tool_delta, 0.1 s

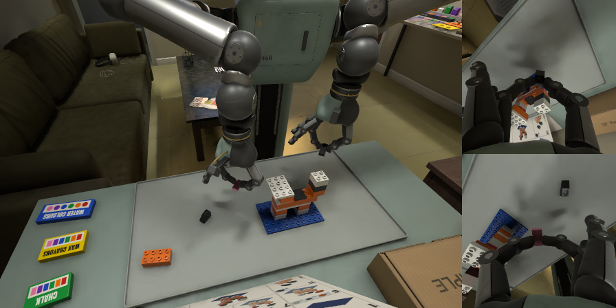R 4 447 405, 0 100 -1, -87 0 49, 9, tips 0 -16 129, 23 80 144, 0 11 131, -23 82 143. L 238 403 498, -5 100 2, 88 6 -47, 9, tips 0 14 144, 23 -89 140, 0 -12 146, -23 -82 144. Base. Camera 560, -2 65 76, 100 3 0

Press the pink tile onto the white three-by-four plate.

R491465478500501465491t500504498i500500499m500494497r500499500 L500500500500500500491t500477489i500500500m500537476r500500500 B500500500
